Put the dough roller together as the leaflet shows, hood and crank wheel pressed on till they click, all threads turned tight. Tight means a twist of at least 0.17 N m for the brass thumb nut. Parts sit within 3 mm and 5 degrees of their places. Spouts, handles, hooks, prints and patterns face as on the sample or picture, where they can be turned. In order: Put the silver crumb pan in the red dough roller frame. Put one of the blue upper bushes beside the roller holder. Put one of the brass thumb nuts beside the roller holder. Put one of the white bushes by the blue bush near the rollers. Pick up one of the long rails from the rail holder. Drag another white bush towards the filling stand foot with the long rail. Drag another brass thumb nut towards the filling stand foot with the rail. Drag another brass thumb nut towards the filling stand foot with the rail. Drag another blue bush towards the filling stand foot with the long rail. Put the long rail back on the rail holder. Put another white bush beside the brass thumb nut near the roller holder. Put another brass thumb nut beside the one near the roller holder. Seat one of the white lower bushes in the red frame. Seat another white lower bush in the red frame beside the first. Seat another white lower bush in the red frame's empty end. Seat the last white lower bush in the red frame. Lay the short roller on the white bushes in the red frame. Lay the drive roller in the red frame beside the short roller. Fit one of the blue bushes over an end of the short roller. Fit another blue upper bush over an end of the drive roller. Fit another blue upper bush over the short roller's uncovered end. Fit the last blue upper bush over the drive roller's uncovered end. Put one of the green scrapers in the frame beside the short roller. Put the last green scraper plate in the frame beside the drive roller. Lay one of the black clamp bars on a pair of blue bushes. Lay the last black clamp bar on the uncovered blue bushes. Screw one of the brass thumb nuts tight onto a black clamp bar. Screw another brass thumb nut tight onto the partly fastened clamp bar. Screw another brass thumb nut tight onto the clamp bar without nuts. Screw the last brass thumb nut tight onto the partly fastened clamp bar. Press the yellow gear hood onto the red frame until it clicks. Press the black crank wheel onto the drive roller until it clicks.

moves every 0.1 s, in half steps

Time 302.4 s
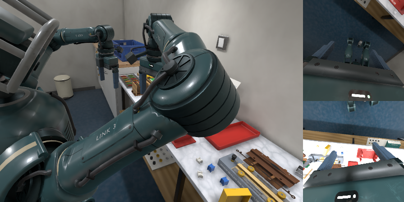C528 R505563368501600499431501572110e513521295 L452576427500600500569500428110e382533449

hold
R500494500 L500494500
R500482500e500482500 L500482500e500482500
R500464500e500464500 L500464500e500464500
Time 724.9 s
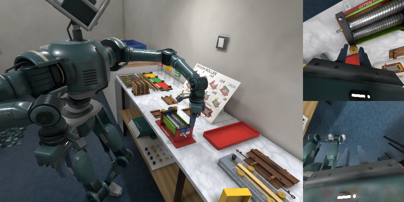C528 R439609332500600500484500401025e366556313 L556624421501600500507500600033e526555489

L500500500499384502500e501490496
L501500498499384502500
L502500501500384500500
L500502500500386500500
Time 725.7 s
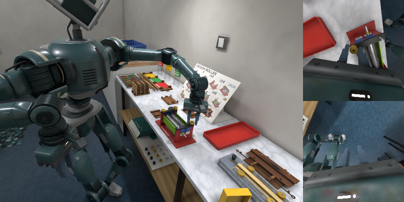C528 R439609332500600500484500401025e366555313 L556624421501600501401500517024e526554488

L500500500500484500500
hold
hold
hold
L500500500500528500500
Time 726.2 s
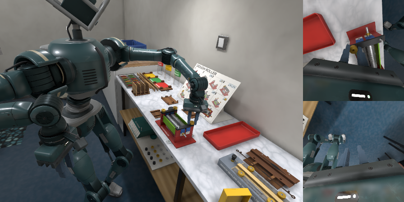C528 R439609332500600500484500401025e366555313 L556624421501600501401501513022e526554488

L500500500500560500500
L500500500500588500500
L502500501500606500500
L502500501500614500500
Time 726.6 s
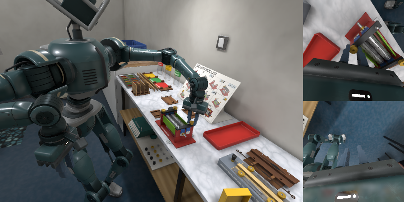C528 R439609332500600500484500401025e366555313 L556624421500600500424500565022e526555488

L502500501500616500500
L502500501500614500500
L502500501501616498500
L503500499501616498500
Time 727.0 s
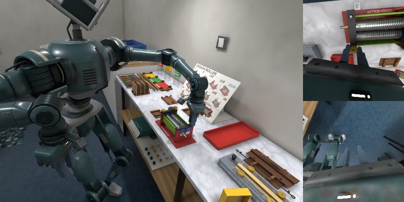C528 R439609332500600500484500401025e366555313 L556624421500600500498500600022e526556488

L503500499501616498500e501492498
L503500499500614500500
L503500499500616500500
L503500499501616498500
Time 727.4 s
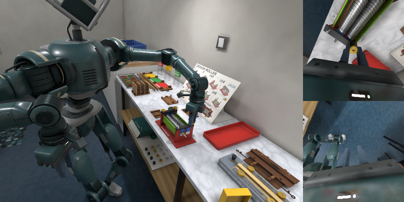C528 R439609332500600500484500401025e366556313 L556624421500600500573500569022e526555488

L503500499501616498500
L503500499501616498500
L503500499501616498500
L503500499500616500500
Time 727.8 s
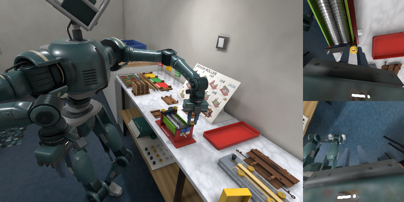C528 R439609332500600500484500401025e366556313 L556624421500600501600500492022e526556488

L503500499500616500500
L501500498498616499500
L501500498498614499500e500492500
L501500498501616498500
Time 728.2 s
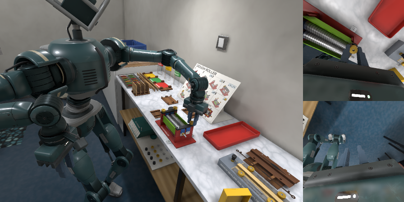C528 R439609332500600500484500401025e366555313 L556624421500600500561500420022e526556488

L501500498501616498500
L501500498500616500500
L501500498500616500500
L501500498500616500500
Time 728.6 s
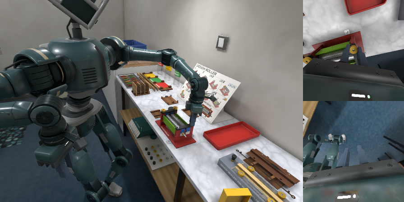C528 R439609333500600500484500401025e366554313 L556624421500600501481501402022e526556488

L501500498500612500500
L501500498500596500500
L500500500500576500511
L500500500500544500500
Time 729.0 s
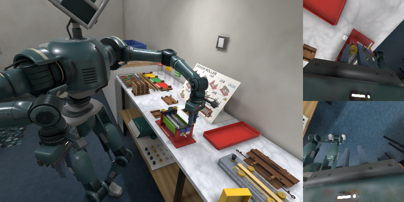C528 R439609332500600500484500401025e366554313 L556624421500600500423500437022e526556488

hold
L500500500500502500500
L498500499500496500500
L500500500500472500500
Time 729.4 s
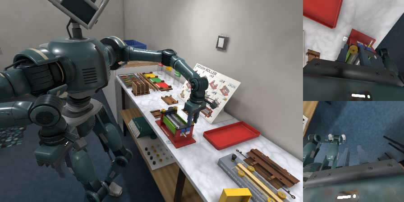C528 R439609332500600500484500401025e366554313 L556624421500600500419500442033e526556488

L500500500500444500500
L500500500500416500500
L500500500500398500500
L500500500500388500500
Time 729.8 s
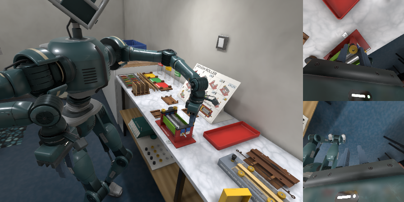C528 R439609332500600500484500401025e366554313 L556624421500600500461500408033e526557488

L500500500500386500500e500494500
L500500500500386500500
L500500500500386500500
L500500500498386499500
